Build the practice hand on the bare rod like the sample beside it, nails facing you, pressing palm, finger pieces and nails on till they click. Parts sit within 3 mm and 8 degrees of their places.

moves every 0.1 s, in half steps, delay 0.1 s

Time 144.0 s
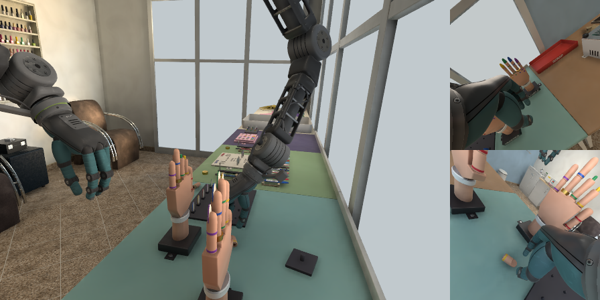C516 R510597404500600500402500479015t515525624i515568625m506543573r490540566e566481460 L443554359505600497404506527021t515471624i524435626m506435625r490460566e371462309

hold
R502502498
R506508478500504500500
R510516461500508502500
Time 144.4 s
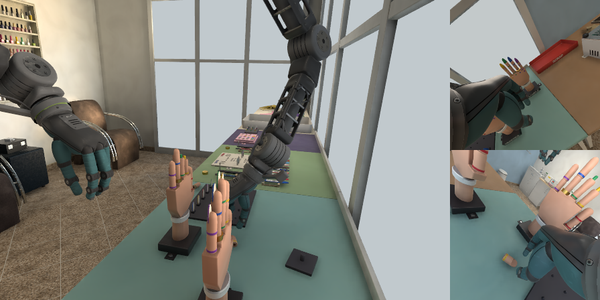C516 R510598403500600500402500479015t515525624i515568625m506543574r490540566e566481460 L443554359505600497404506527021t515471624i524435626m506435625r490460566e371462309

R510526459
R505532474500504500500t500504500i500496500
R502524489
R502510498t500504500
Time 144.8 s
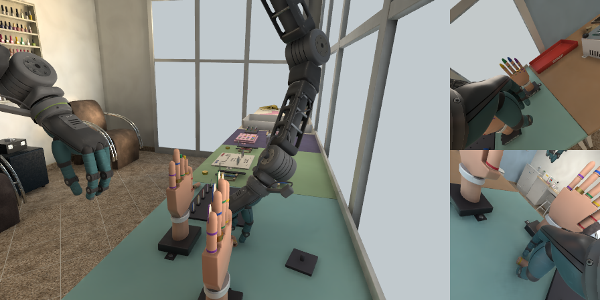C516 R512604396500600500401500483013t515527624i515566625m506543574r490540566e563485453 L443554358505600497404506527021t515471624i524435626m506435625r490460566e371462309

Rt500503500i500496500
R500502502t500503500
Rt500503500i500496500
Rt499503500i500495500
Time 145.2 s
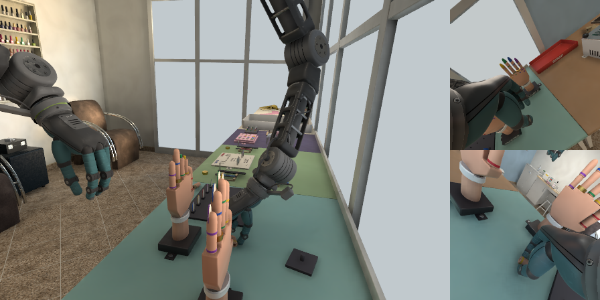C516 R512604396499600500401499483007t515531624i515563625m506543574r490540566e562486452 L443554358505600497404506527021t515471624i524435626m506435625r490460566e371462309

Rt499503500
R500498500t500504500i501494500 L501500504500498500500t500501500
R499472496t501503499i501496498 L504500522492486502500
R494438491t501508498i501492497m500500498r500500498 L507500543484474503500
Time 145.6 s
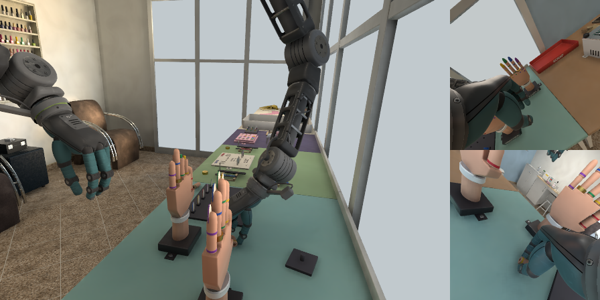C516 R512603396500600500401500483004t515532625i516560626m506543574r490540566e562486452 L443554359505600496403506525021t515471624i524435626m506435625r490460566e371462309

R491404488t502511496i502490496m500500497r500500497 L511500565477462505500
R483382485t501507498i501495499 L513502581473452506500
R474374491t501506498m500500497r500500497e536454533 L512502589469446507500
R465372501502500502500t501506498i501494498m500500497r500500497e526460535 L511502592467444507500
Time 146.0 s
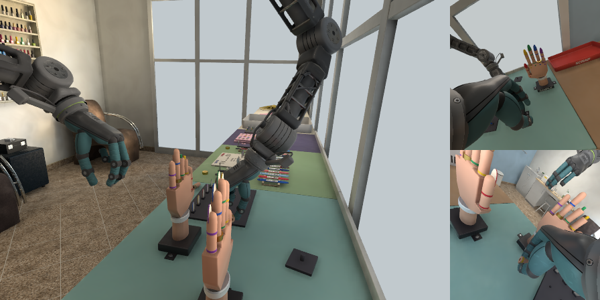C516 R509581393500600500401500483003t515533624i516560625m506543572r490541563e571477456 L445554374505598479400504493022t515472624i524435626m506435625r490460566e375471315

R458376513511500506500t501507498i501491497m500500497e522464528 L511502594469442507500
R454382524522498510500t501509498i501490497m500500497r500500497 L513502591468442505500
R446400536544498513500t501511497i501490497m500500497 L511502590466444505500
R440422547562500516500t501512496i501489496m500500497r500501497 L511502592467444507500
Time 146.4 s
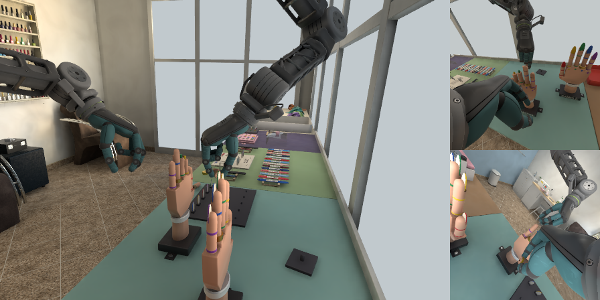C516 R499555398495599513402497482003t515533624i516559625m507544568r490541560e576469462 L448554393515590459413493452022t515472624i524435626m506435625r490460566e382483324

R439448550569502508500m500500497 L510502588469444507500
R439470551571504496500m500500497r500501498 L510502588469444507500
R437490552570506483500m500501498r500501498 L508502588469444507500
R439506551566510472500 L508504588469444507500
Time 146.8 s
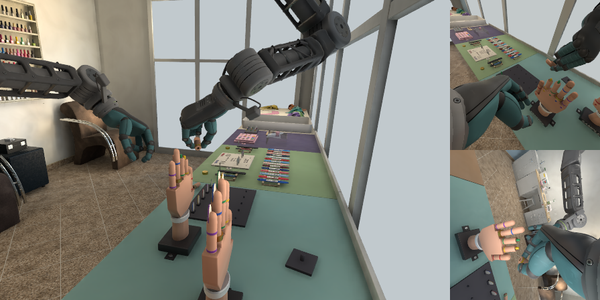C516 R486544411494580560401505484003t515533624i516559625m507544564r490542557e574475451 L451554412531579447440473425022t515472624i524435626m506435625r490460566e391492336

R437520550557510460500t501511497i501491497m500501499r500501499 L509504584469444507500
R434534548546510447500t502512497i502490497e412564422 L510502578471448506500
R434550544537510441500 L507502564477458505500
R434562536527508441500 L503500544484470503500
